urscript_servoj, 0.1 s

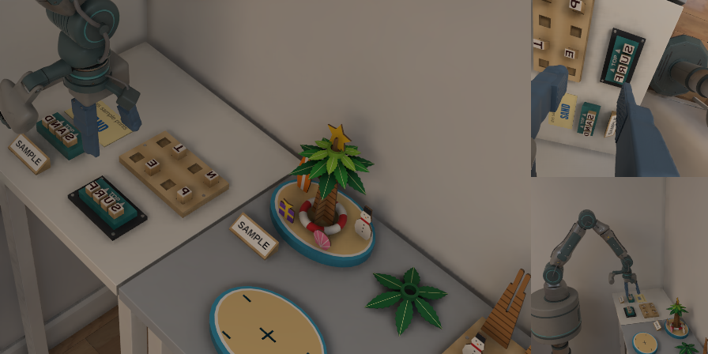R joints 2 31 116 0 32 -91, 513 -21 956, 1 0 -100, -100 3 -1, 64. Torso joints 247. Camera -76 -844 1928, 54 44 -71, 69 -72 9
servoj([0.0424, 0.5415, 2.0329, -0.0030, 0.5540, -1.5840])
rq_move(75)
set_torso([0.247])

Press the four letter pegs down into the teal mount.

servoj([0.0425, 0.5366, 2.0307, -0.0030, 0.5630, -1.5840])
